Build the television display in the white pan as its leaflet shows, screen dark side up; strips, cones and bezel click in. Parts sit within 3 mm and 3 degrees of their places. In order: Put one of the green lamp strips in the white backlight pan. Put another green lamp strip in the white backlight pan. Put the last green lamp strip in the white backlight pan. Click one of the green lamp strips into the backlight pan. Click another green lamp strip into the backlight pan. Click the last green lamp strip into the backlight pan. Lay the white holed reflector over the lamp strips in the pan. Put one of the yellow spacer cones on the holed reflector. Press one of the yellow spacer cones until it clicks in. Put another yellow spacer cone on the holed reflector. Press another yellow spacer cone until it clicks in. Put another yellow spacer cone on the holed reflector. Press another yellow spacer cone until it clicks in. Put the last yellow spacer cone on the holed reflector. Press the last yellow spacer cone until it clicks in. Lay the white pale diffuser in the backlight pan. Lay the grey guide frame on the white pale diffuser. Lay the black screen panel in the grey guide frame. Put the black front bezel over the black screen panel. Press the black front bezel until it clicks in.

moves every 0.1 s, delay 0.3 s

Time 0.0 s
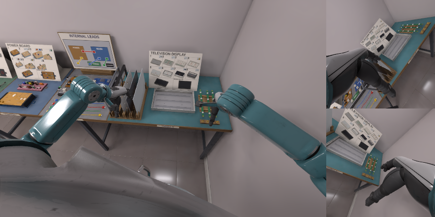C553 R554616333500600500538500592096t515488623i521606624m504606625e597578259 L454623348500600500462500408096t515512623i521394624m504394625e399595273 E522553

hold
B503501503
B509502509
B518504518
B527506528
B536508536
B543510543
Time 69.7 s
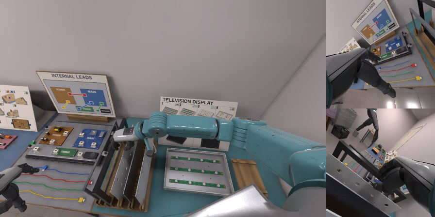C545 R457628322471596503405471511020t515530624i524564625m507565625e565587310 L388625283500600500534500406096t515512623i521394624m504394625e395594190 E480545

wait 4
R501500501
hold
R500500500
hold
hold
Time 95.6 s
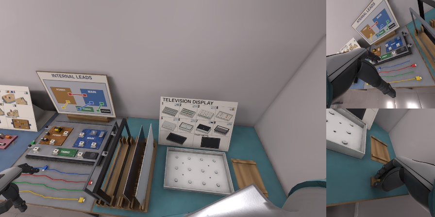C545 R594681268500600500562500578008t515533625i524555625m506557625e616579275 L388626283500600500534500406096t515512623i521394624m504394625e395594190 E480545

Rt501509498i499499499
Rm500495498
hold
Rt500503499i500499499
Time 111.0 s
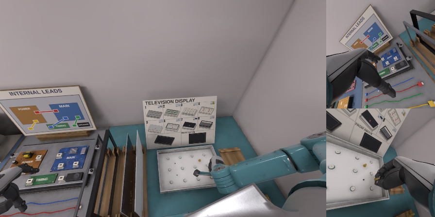C545 R557669314500600500544500590001t515540624i524558625m507553625e608579291 L388626283500600500534500406096t515512623i521394624m504394625e395594190 E480545

R500512500i499495498
R501504499t502503499i499496499
Ri499497499m500499499
hold
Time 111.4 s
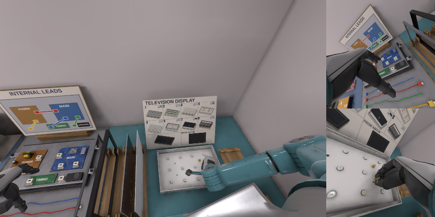C545 R553678316500600500544500590000t515540624i524558625m506553625e600586292 L388626283500600500534500406096t515512623i521394624m504394625e395594190 E480545

hold
Rt501503499
hold
hold
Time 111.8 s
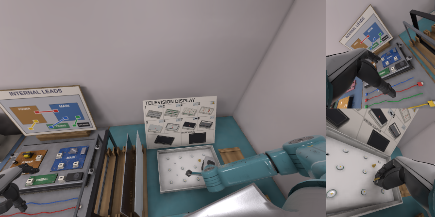C545 R553678316500600500544500590000t515540624i524558625m506552624e600586292 L388626283500600500534500406096t515512623i521394624m504394625e395594190 E480545

R501503501
R503507501
R502507500
R501505500
R500505500
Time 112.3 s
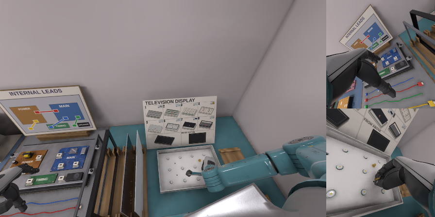C545 R553679316499600500544500590000t515540624i524558625m506552624e600586291 L388626283500600500534500406096t515512623i521394624m504394625e395594190 E480545

R500505500
hold
hold
hold
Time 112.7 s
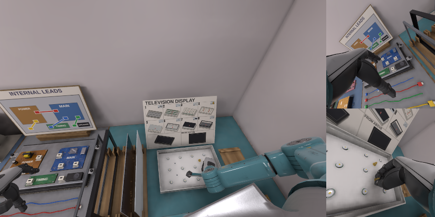C545 R554681316499600500544500590001t515540624i524558625m506552624e599587291 L388626283500600500534500406096t515512623i521394624m504394625e395594190 E480545

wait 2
Rt501502500i500499500
Rt500499500i500499500
Ri500501500m500501500
Rt500498500i500502500m500502500
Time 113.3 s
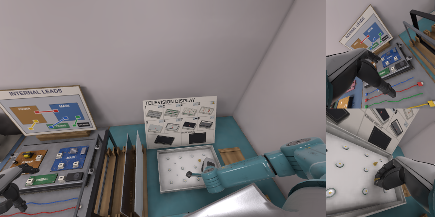C545 R554682316499600500544500590001t515539624i524558625m506552624e599588291 L388626283500600500534500406096t515512623i521394624m504394625e395594190 E480545

Rt500498500i500503500m500503500
Rt500497500i500504500m500504500
Rt500496500m500506501
Ri500501500
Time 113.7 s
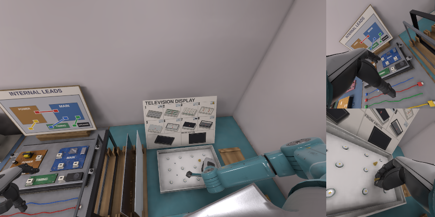C545 R554682316500600500544500590003t515538624i524559625m506553624e599588291 L388626283500600500534500406096t515512623i521394624m504394625e395594190 E480545

Rt500497500i500499500m500504501
hold
R500496500m500502500
R500489500e503493505
